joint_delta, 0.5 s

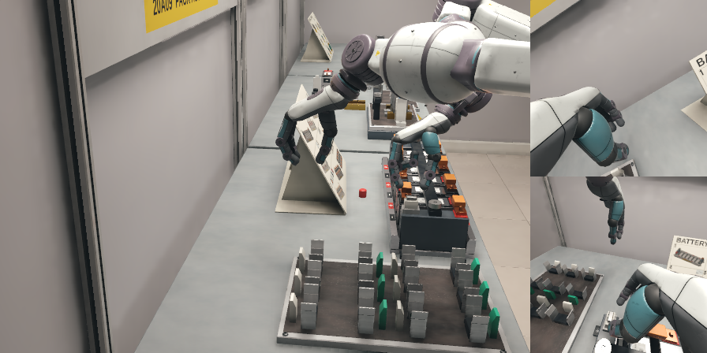R joints 144 30 -113 128 -125 60 -54, 620 95 152, 2 41 -91, 100 -9 -2, 21, tips 22 29 153, 23 85 155, 9 55 81. L joints 146 42 -112 97 77 -59 61, 856 162 228, 2 -6 -100, -100 0 -2, 34, tips 21 -30 153, 34 -85 155, 10 -85 155. Torso joints 399. Base. Camera 767 1446 660, 13 -93 -35, -99 -14 0

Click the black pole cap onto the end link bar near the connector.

R581498494522692800797506t499496500i499505500m500500510 L500500500499500500499499t500500500i500500500 B500500500
